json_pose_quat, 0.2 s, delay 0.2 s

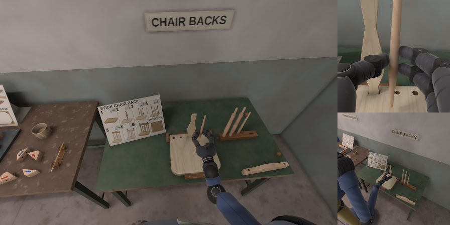R 667 -232 179, 100 1 -8, 1 -100 0, 11, tips 0 -17 177, 15 16 178, -15 17 178. Base. Camera 130 -9 997, 66 -2 -75, -3 -100 0
{"arm": {"position": [0.667, -0.232, 0.179], "rotation": [0.003, -0.736, -0.004, -0.677], "gripper": 0.011, "thumb": [0.000, -0.017, 0.177], "index": [0.015, 0.016, 0.178], "middle": [-0.015, 0.017, 0.178]}, "base": [0.000, 0.000, 0.000]}

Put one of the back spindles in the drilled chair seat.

{"arm": {"position": [0.691, -0.135, 0.177], "rotation": [-0.046, -0.735, 0.049, -0.674], "gripper": 0.000, "thumb": [0.000, -0.012, 0.175], "index": [0.015, 0.013, 0.177], "middle": [-0.015, 0.013, 0.177]}}
